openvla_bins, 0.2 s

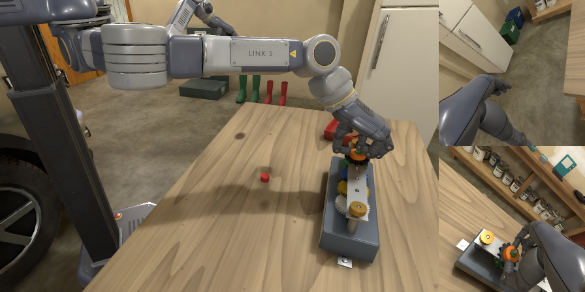R 290 26 547, 6 85 53, 93 15 -33, 16, tips 18 26 107, 17 67 108, 6 45 63, -10 43 56, -22 41 51. L 25 -388 1066, 5 84 54, -95 21 -25, 96, tips 15 12 123, 21 -106 124, 4 -106 125, -13 -107 122, -28 -104 102. Base. Camera 429, -5 -84 -53

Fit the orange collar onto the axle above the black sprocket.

128 128 128 128 128 128 55 128 126 128 128 131 128 128 128 128 128 128 128 128 128 128 128 128 128 128 128 128 255 128 128 128 128 128 128 128 128 128 128 128 128 128 128 128 128 128 128
